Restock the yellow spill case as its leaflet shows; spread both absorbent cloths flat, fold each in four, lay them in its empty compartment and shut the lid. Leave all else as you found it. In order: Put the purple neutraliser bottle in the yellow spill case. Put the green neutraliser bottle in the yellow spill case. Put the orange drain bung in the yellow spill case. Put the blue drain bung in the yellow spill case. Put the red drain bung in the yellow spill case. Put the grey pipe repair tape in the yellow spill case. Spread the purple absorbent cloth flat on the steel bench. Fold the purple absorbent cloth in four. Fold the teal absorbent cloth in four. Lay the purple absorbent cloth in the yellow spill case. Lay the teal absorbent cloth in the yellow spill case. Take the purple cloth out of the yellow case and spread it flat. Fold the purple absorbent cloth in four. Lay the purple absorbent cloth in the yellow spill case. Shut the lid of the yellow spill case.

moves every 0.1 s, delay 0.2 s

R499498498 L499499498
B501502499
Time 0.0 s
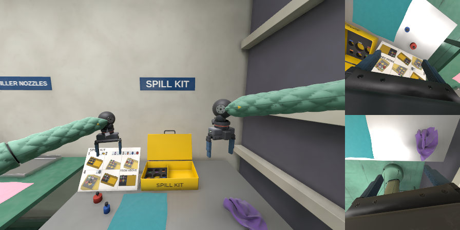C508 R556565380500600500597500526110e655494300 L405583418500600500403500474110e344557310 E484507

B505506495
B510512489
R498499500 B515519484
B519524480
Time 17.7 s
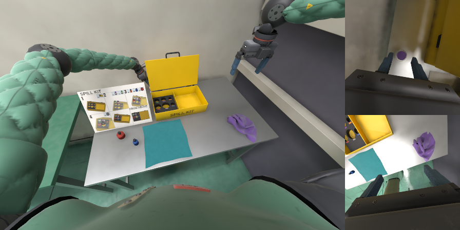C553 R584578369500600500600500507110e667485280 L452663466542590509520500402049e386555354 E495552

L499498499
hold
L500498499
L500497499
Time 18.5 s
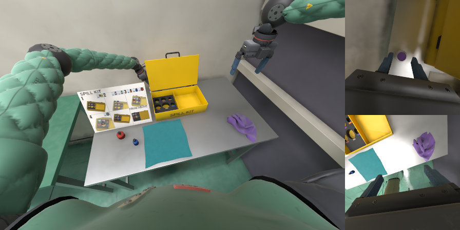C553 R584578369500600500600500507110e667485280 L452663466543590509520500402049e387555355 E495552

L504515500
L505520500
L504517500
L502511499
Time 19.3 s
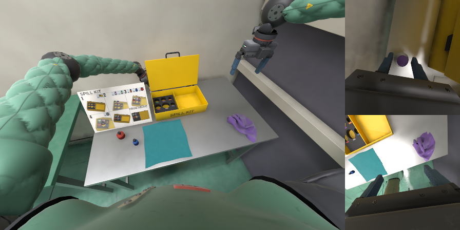C553 R584578369500600500600500507110e667485280 L454672466543590509520500402049e390562356 E495552

hold
L499499499
hold
hold
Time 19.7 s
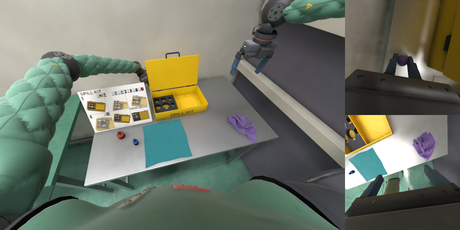C552 R584578369500600500600500507110e667485281 L454671467543590509520500402027e390562356 E495552

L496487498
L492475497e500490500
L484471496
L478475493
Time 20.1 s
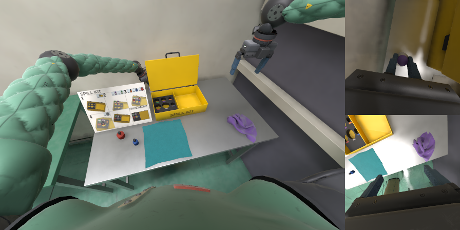C553 R584578369500600500600500507110e667485280 L453667466542590509520500402027e388558355 E495552

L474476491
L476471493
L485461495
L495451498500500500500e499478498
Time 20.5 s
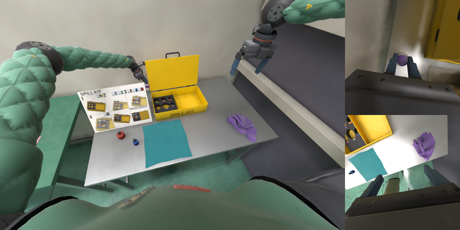C553 R584578369500600500600500507110e668485280 L443655464543590509520500402027e379550351 E495552

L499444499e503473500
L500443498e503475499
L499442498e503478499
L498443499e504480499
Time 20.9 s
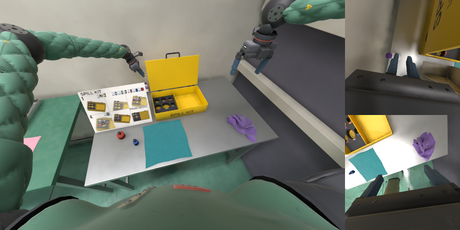C553 R584578369500600500600500507110e668485280 L443635464542590509521500402022e375535348 E495552

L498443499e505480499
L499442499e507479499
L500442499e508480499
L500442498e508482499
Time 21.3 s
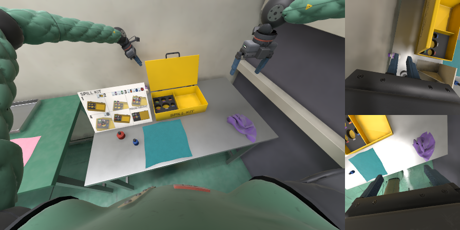C553 R584578369500600500600500507110e668485280 L442608464543590509521500402022e374522345 E495552

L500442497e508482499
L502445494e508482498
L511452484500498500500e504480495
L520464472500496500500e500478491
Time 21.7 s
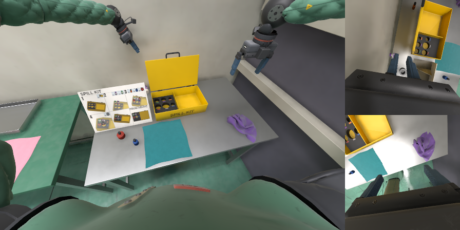C553 R584578369500600500600500507110e668485280 L443587463542590509521500402022e373510341 E495552

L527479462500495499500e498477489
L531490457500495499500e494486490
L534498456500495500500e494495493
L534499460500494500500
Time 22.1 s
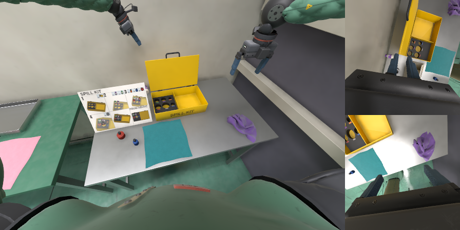C552 R584578369500600500600500507110e668485281 L454577449542590512527500404022e369499333 E495552

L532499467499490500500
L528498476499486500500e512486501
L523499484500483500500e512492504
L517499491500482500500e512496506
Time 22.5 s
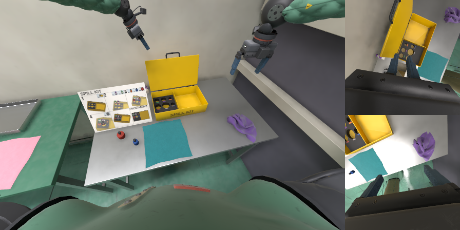C552 R584578369500600500600500507110e667485281 L469577434539590519544500410022e369491329 E495552

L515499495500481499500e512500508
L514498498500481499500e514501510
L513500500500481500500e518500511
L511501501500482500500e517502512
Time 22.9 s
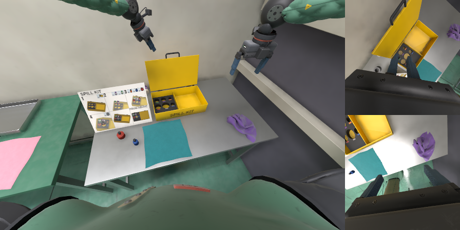C552 R584578369500600500600500507110e667485281 L476577433533590529567500426022e373487330 E495552

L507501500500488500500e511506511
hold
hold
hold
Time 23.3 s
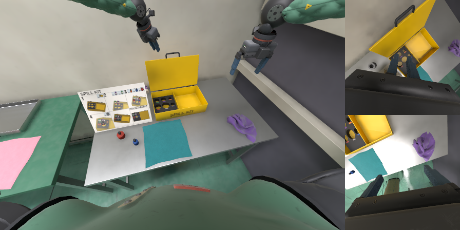C552 R584578369500600500600500507110e667485281 L478578433528590533577500436022e376486331 E495552

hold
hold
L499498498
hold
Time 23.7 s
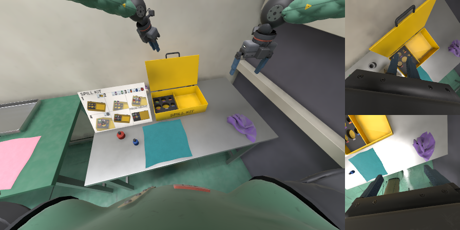C552 R584578369500600500600500507110e667485281 L478578433528590533577500436022e376486331 E495552

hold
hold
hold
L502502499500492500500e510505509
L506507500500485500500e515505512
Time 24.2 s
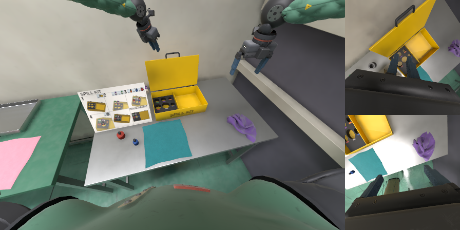C552 R584578369500600500600500507110e667485281 L478578433528590533576500436022e376486331 E495552

L509513499500487500500e518508515
L509520499500492500500e512518518
L506526499e504528519
L502531499e503528518
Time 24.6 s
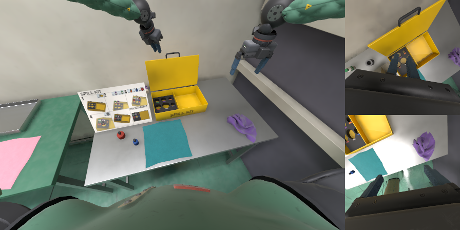C552 R584578369500600500600500507110e667485281 L481582434523590537586500448022e380487334 E495552

L499533499
L498533498
L500532498501500500500e500533516
L500532498e497538516
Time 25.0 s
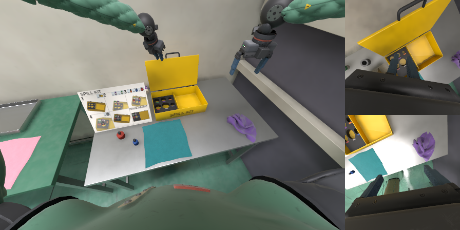C552 R583578369500600500600500507110e667485281 L482596434522590537587499450022e380495339 E495552

L499533499e502532515
L498533499e507524514
L499532499e506528514
L499533498e499541514
